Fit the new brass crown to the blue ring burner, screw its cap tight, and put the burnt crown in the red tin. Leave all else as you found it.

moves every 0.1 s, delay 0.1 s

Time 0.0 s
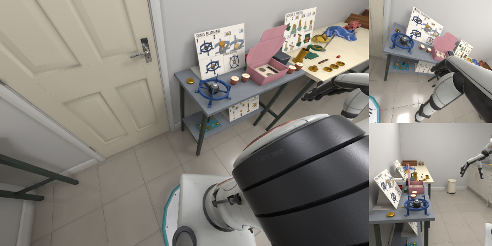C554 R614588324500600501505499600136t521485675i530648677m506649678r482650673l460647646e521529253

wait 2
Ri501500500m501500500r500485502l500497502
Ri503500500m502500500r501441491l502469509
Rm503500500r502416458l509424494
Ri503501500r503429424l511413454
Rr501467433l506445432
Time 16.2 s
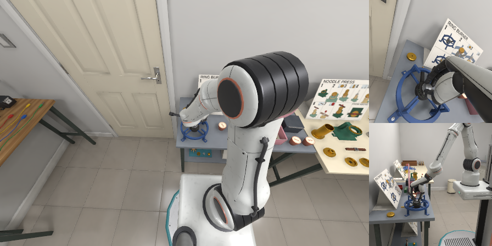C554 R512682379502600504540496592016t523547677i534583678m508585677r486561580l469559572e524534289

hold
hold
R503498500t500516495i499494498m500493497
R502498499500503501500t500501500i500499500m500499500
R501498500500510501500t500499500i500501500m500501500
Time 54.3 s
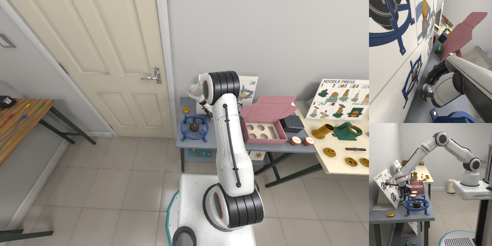C554 R549701408505600500599495487032t522539676i534592678m509593678r486558588l469556578e524569332

Rr500500503
Rr500500503
Rl500500502
R501497499l500500501
R501489499
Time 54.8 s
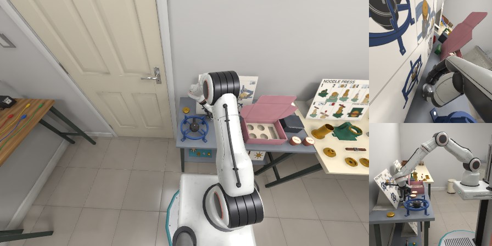C554 R549701408505600500599495487031t522540676i534592678m509593678r486557593l470555584e524569332

R499480499
R491472496
R481467493t499497500i500504500m500504500
R473463488500500501500t499491500i500510500m500509500
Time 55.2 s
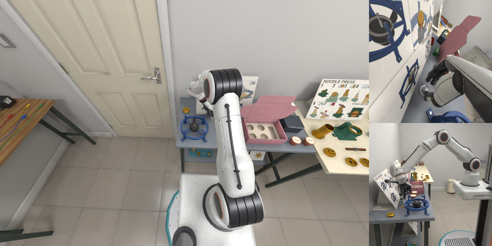C554 R547693407504600500599496487031t522540676i534592678m509593678r486557594l470555585e524564329

R468461483500500502500t500486500i500515500m500514500
R467463477t500485500i500514500m500514500
R466468470499500502500i500509500
R466479465499499502500
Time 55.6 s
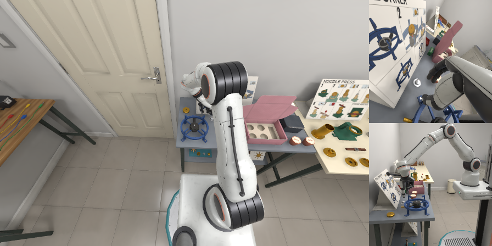C554 R534677401503600501599497487058t521527676i534607678m509606678r486557594l470555585e520554318

R467488463500497502500
R469497465499496502500
R471502470499496501500
R476506477499496501500
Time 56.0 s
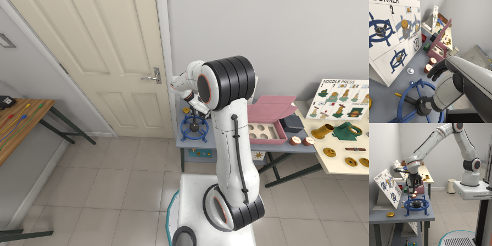C554 R520671386501600501600500491067t521522676i534610678m509611678r486557594l470555585e517545307

R482509482499497501500
R492510490
R498510497
R501506500
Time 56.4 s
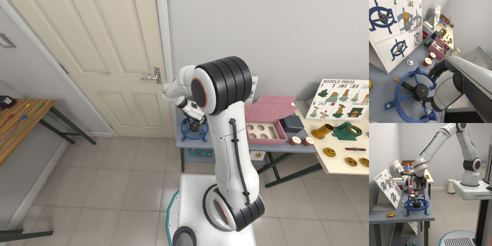C554 R512675379500600501600500495067t521522676i534610678m509611678r486557594l470555585e513544304

R501502499
hold
R501500499
hold
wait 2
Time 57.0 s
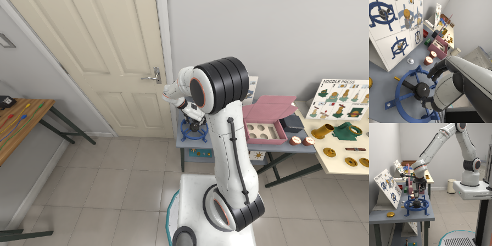C554 R512677379500600500600500494067t521522676i534610678m509611678r486557594l470555585e513545305

R500506499
R500514499
R500518500
R500516500t500504500i500498500m500497500
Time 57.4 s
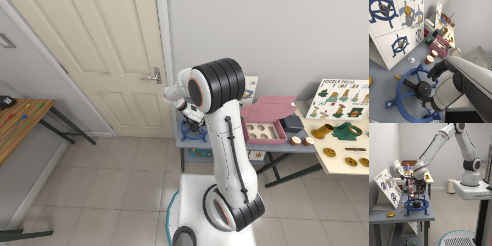C554 R512681379500600500600500494067t521522676i534610678m509611678r486557594l470555585e512546307

R501514499t500506500i500495500m500495500
R501510499m500495500
R501506499t500504500i500495500m500495500
R501502499t500503500i500495500m500495500
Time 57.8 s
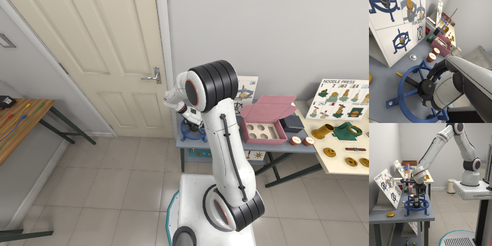C554 R511687379500600500600500494057t521528676i534606678m509606678r486557594l470555585e510549310

Rt500503500m500499500
Rt500499500i500501500
Rt500508499i499497499m500496499r500500498l500501499
Rt501517497i499492499m500491498r500500496l501501496
Rt502524495i499488498m500487497r500500496
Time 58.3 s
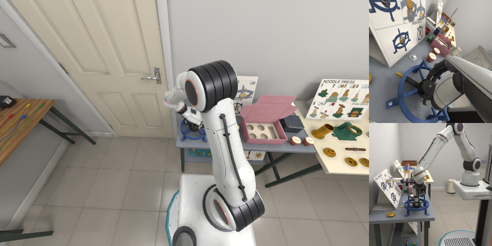C554 R512687379500600500600500494053t521530676i533603678m509605678r486557593l469556584e510550310

Ri499488498r500500496l501501496
Rt502523495i499487497m499486496r500500496l501501496
Rm499485496r500500496
Rr499501496l500501497
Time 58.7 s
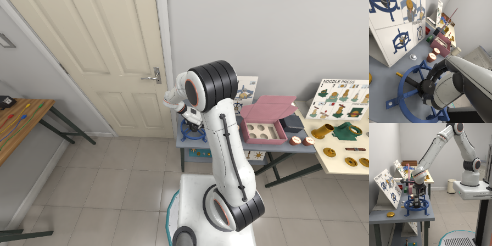C554 R512687379500600500600500494050t521532676i534602678m509604678r486557587l470557578e510550310

R500498499r499501496l500501497
R500495499
R500491499r500501496l500501497
R500488499
